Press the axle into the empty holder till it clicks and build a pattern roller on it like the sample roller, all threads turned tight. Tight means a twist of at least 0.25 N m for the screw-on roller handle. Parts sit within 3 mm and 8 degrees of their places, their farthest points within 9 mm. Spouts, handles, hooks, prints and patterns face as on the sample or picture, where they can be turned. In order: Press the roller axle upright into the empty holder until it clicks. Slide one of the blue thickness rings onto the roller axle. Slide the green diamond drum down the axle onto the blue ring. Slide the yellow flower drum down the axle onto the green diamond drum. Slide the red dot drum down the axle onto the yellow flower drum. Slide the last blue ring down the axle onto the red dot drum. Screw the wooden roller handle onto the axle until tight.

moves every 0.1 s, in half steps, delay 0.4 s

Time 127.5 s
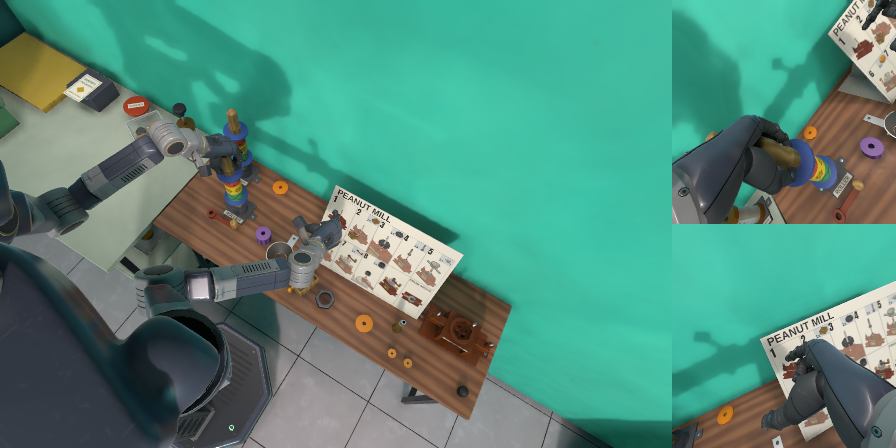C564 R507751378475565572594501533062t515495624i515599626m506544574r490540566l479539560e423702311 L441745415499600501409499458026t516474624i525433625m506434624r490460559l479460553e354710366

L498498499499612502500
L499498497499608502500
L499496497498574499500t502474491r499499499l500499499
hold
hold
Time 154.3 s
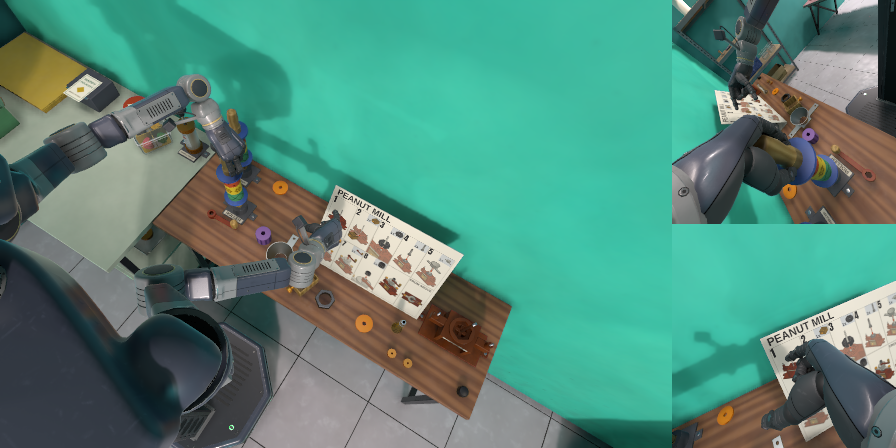C564 R507751378475565572594501533062t515495624i515599626m506544574r490540566l479539560e422702311 L442745415501600500435500576024t515473623i523432625m505436624r490457556l478458551e370689388

L497496493501524503500
L497496493499530502500
L497496493499528502500
L495496492502522501500
L495496492502516501500
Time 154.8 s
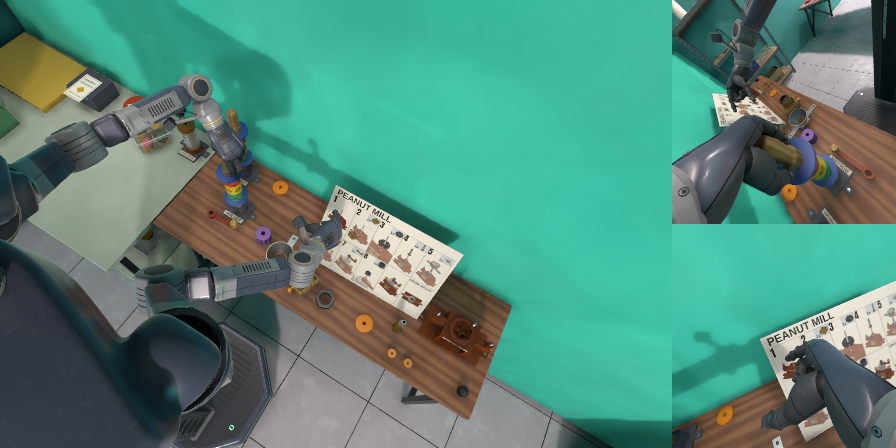C564 R507751378475565572595501533062t515495624i515599626m506544574r490540566l479539560e423702311 L442745415500600501442500581024t516473623i524432625m505436624r490457556l478458551e373688389

L493496493500514500500t496463483m501512495
L493496493499514502500
L493496493501512503500
L493496493501512503500
L493496493502514501500
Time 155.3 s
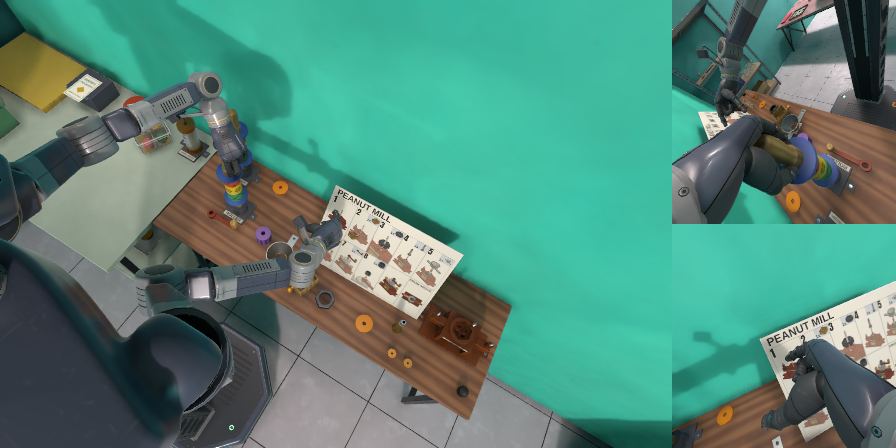C564 R507751378475565572595501533062t515495624i515599626m506544574r490540566l479539560e423702311 L442745416501600500456500590024t518473624i524431625m505437624r490457556l478458551e378684389

L491496492502514501500
L491496492501514503500
L491496492501512503500t494462482m500511494
L496498495501498498500
hold
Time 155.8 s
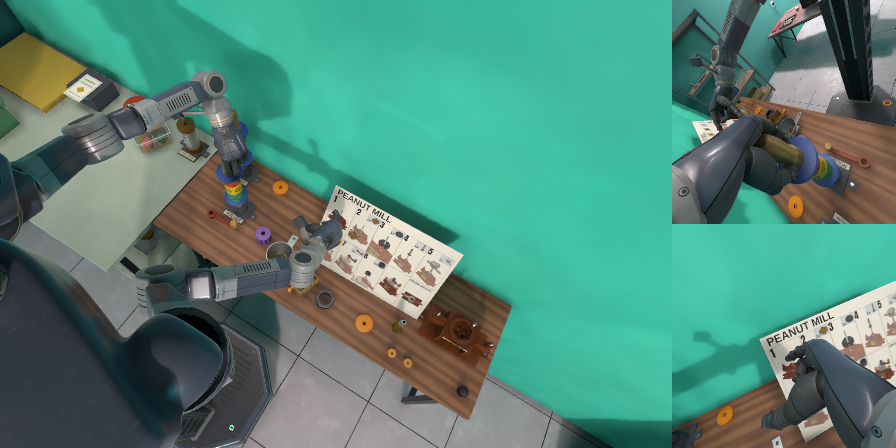C564 R507751378475565572595501533062t515495624i515599626m506544574r490540566l479539560e422702311 L443745416501600501464500593024t518473624i524431625m506437624r490457556l478458551e381683390

L496496495
hold
hold
L500498496500500500500
hold
